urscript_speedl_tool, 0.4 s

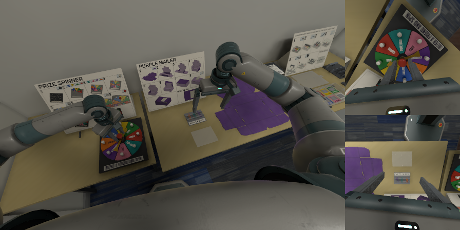R 172 497 371, 0 100 0, -99 0 -17, 128. L -286 643 294, -1 100 1, -45 1 -89, 40. Base. Camera 1516, 0 83 55, 100 0 0

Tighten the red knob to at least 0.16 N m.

speedl(in_tool([0.000, 0.000, 0.000, 0.00, 0.00, 0.00]), a=5) # right
rq_move(0) # right
speedl(in_tool([0.000, 0.000, -0.001, 0.00, -0.01, -0.26]), a=5) # left
rq_move(255) # left
set_base([0.000, 0.000, 0.000])
